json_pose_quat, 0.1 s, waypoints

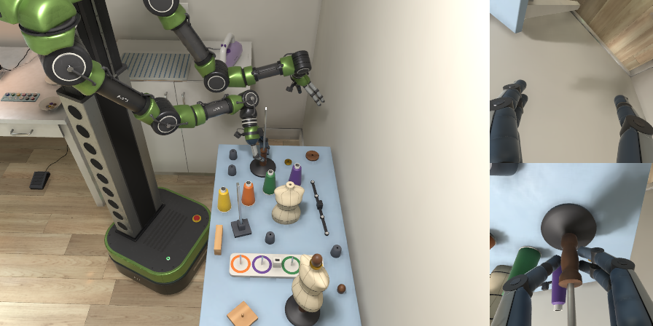R 493 201 857, 41 7 -91, -16 99 0, 22, tips 0 -22 145, 12 17 146, -12 15 145. L 545 576 917, 41 24 -88, -83 51 -24, 126, tips 0 75 145, 12 -74 147, -12 -74 147. Base. Camera 911 -794 1977, -31 60 -74, 89 45 0
{"right": {"position": [0.493, 0.201, 0.857], "rotation": [0.214, -0.078, 0.974, 0.017], "gripper": 0.022, "thumb": [0.000, -0.022, 0.145], "index": [0.012, 0.017, 0.146], "middle": [-0.012, 0.015, 0.145]}, "left": {"position": [0.545, 0.576, 0.917], "rotation": [0.242, -0.497, 0.834, -0.002], "gripper": 0.126, "thumb": [0.000, 0.075, 0.145], "index": [0.012, -0.074, 0.147], "middle": [-0.012, -0.074, 0.147]}, "base": [0.000, 0.000, 0.000]}

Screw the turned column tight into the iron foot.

{"right": {"position": [0.495, 0.197, 0.856], "rotation": [0.178, -0.540, 0.814, 0.117], "gripper": 0.028, "thumb": [0.000, -0.023, 0.144], "index": [0.012, 0.022, 0.146], "middle": [-0.012, 0.021, 0.146]}}
